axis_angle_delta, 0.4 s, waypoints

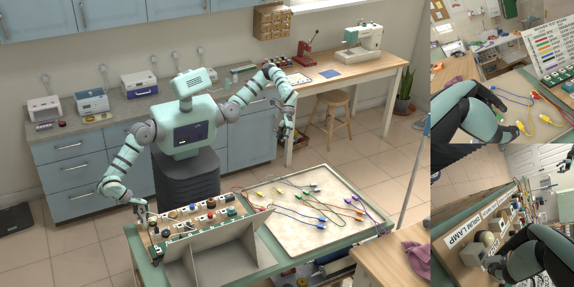R 491 -365 69, 46 -1 -89, 1 100 0, 3, tips 14 28 104, 14 50 106, 5 38 53. L 426 332 247, 0 -50 -87, -100 0 0, 15, tips 12 -20 104, 13 -59 105, 6 -36 62. Base. Camera 1841 -606 1320, -77 33 -55, 41 91 -2

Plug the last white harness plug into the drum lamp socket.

right position: -0.1 0.0 0.7; rotation: 0.56 0.79 0.27 0.1; gripper: 0.0; thumb: 0.0 1.0 -0.3; index: 0.2 -1.2 -0.4
left position: 0.0 0.0 0.0; rotation: -1.00 -0.09 0.04 0.1; gripper: 1.5; thumb: 0.0 0.0 0.0; index: 0.0 0.0 0.0; middle: 0.0 0.0 -0.1
base: 0.0 0.0 0.0
